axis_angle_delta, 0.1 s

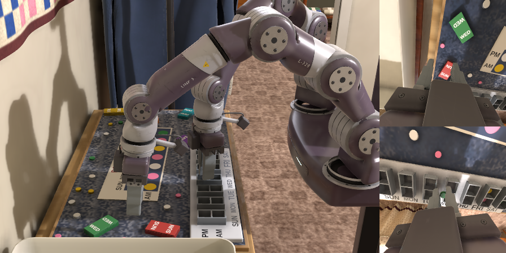R 383 80 851, 1 -1 -100, 35 -94 1, 15. L 540 269 890, 9 1 -100, 0 -100 -1, 40. Base. Camera 430 1117 1466, 0 -90 -43, -100 0 0

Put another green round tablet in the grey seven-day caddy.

right position: -0.2 2.2 -0.8; rotation: 0.99 0.02 0.10 0.6; gripper: 1.3
left position: 0.0 0.0 0.0
base: 0.0 0.0 0.0
